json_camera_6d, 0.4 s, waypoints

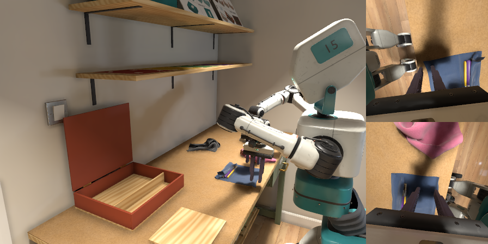R 365 204 1374, -1 98 22, 87 11 -49, 47. L 342 266 1234, -2 97 25, -87 -14 47, 27. Base. Camera 596, -1 -97 -25
{"right": {"position": [0.365, 0.204, 1.374], "rotation": [0.499, -0.185, 0.847, 0.867, 0.112, -0.486], "gripper": 0.047}, "left": {"position": [0.342, 0.266, 1.234], "rotation": [-0.495, 0.211, -0.843, -0.869, -0.140, 0.475], "gripper": 0.027}, "base": [0.000, 0.000, 0.000]}

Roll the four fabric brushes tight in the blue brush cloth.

{"right": {"position": [0.313, 0.203, 1.371], "rotation": [0.498, -0.187, 0.847, 0.867, 0.109, -0.486], "gripper": 0.058}, "left": {"position": [0.342, 0.266, 1.233], "rotation": [-0.495, 0.212, -0.843, -0.869, -0.140, 0.475], "gripper": 0.027}, "base": [0.000, 0.000, 0.000]}
